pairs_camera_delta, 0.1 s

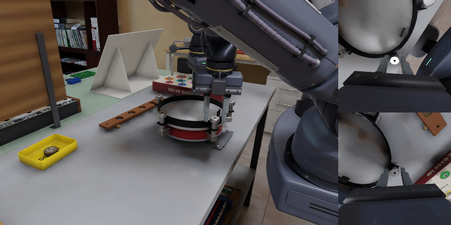R 98 -81 846, -1 91 41, -17 -40 90, 34. L 122 12 634, -1 91 41, 99 7 -14, 34. Base. Camera 369, 1 -91 -40

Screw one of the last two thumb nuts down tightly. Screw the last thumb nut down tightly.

R: position x=+0 y=-9 z=-3 rotation rx=+0.1 ry=+0.1 rz=+0.0 | L: position x=+0 y=-8 z=-3 | base forward=+0 left=+0 turn_left=+0.0
